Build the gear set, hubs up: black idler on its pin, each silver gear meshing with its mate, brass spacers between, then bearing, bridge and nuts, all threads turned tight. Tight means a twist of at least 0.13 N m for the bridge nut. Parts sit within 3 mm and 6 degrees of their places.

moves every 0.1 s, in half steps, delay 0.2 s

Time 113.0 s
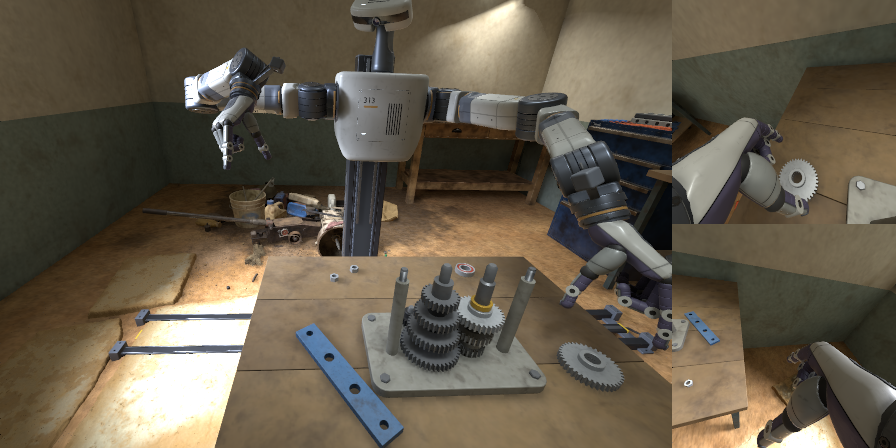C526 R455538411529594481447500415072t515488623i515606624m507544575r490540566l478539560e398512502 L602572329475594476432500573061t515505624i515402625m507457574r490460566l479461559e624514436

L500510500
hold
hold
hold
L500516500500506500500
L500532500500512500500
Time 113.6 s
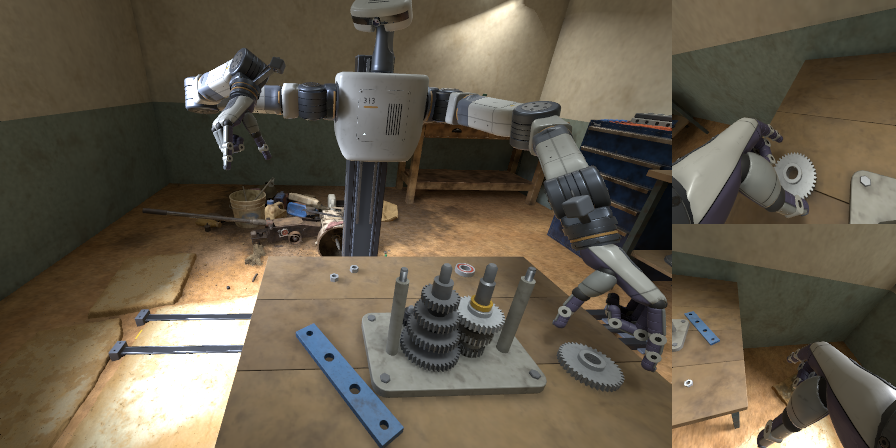C526 R455538411529594481447500415072t515488623i515606624m507544575r490540566l478539560e398512502 L602579328475594476432500573061t515505624i515402625m507457574r490460566l479461559e622518436

L502542501500510500500
L500538500500506500500
L500534500
L498530501
L500518500
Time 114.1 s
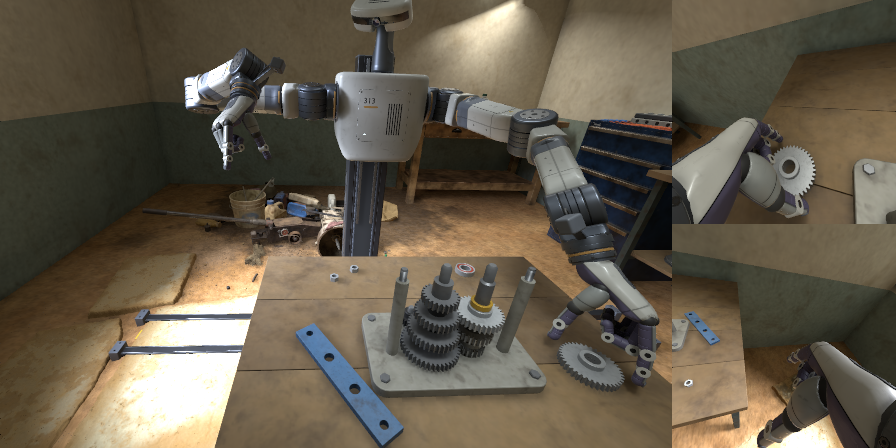C526 R455538411529594481447500415072t515488623i515606624m507544575r490540566l478539560e398512502 L602587328474594478437500577061t516505624i515402625m507457574r490460566l479461559e622522436

L500508500
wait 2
Lt500494500i500505500
hold
Lt500494500i500504500
Lt499494500i499504500
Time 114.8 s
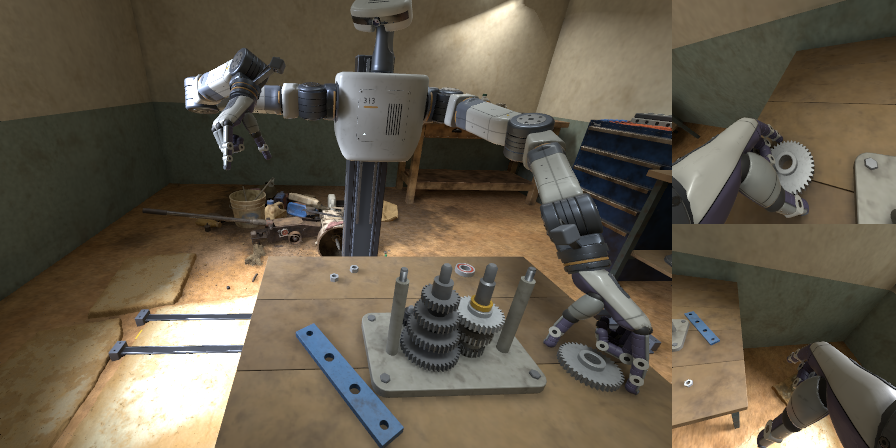C526 R455538411529594481447500415072t515488623i515606624m507544575r490540566l478539560e398512502 L602591328474594478437500577058t516503624i515404626m507457574r490460566l479461559e621525436

Lt499494500i499504500
Lt500494500i500504500
Lt500499500i501500500
Lt500490500i501509500m500500499r500499498
Lt500480499i501520500m500500497r500500497l500500498
Lt501472497i501527498r500500497
Lm500500497r500500497l501500497
Lt501471497i502528498m500500497r500500497
L500498500m500500497r500500497l501499498
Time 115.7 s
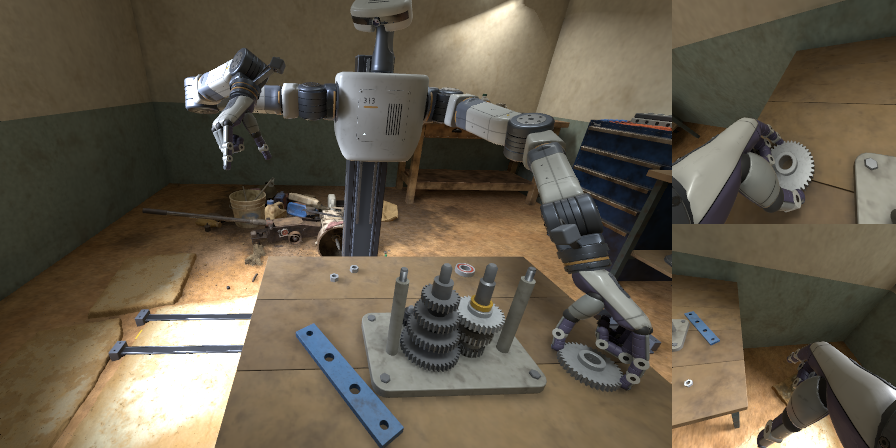C526 R455538411529594481447500415072t515488623i515606624m507544575r490540566l478539560e398512502 L602591328474594478437500577045t515494624i514411625m507457571r490460563l479461557e621525436

L500488500m500500497r500500497l500500498
L500474500
L498450499t503472496m500500497r500499497l500500498
L494430500500498500500e508456498
L484406503500494500500m500500497l500499498
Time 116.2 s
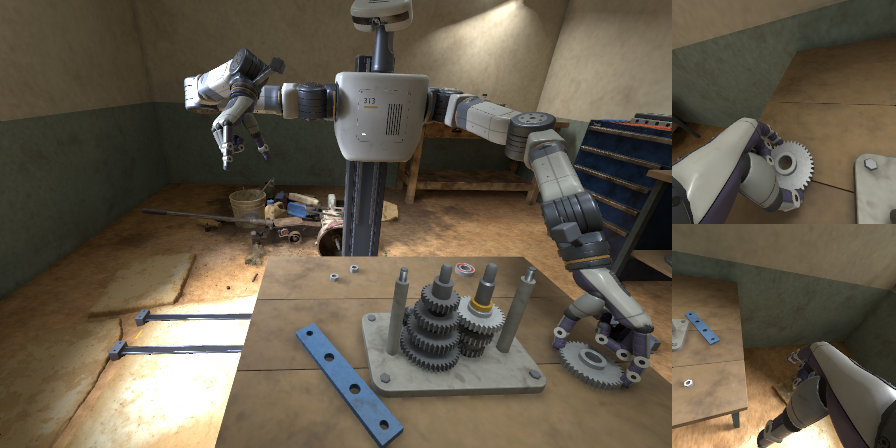C526 R455538411529594482447500415072t515488623i515606624m507544575r490540566l478539560e398512502 L602588328474594479436500577045t514493624i514411626m507456567r490460559l479461554e622523436

L472394504500492500500t503472497m500499498r499499498
L464388504500494500500
L460390505500494500500
L456392505500492500500m500499499r500498499l500499499e476444497
L443396506500492500500e463444494
